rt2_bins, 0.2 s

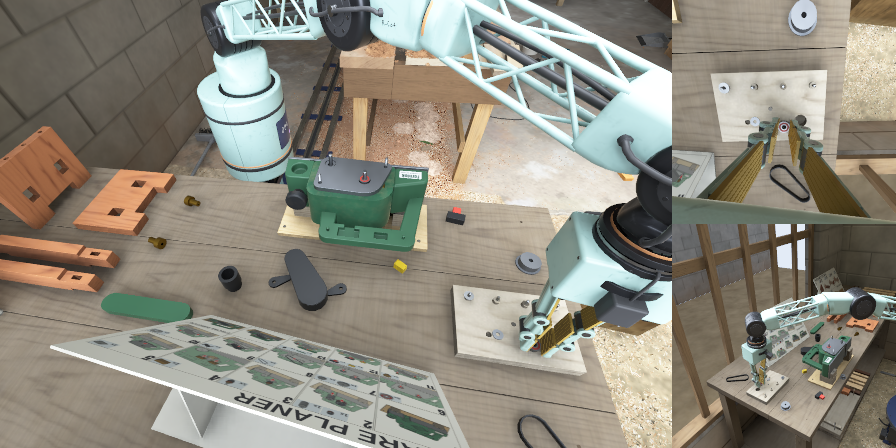R 812 -784 50, -1 -7 -100, 99 -17 0, 19. Camera 535 -1018 582, -13 62 -77, 99 16 -4

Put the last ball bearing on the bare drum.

0 127 128 138 128 128 128 255
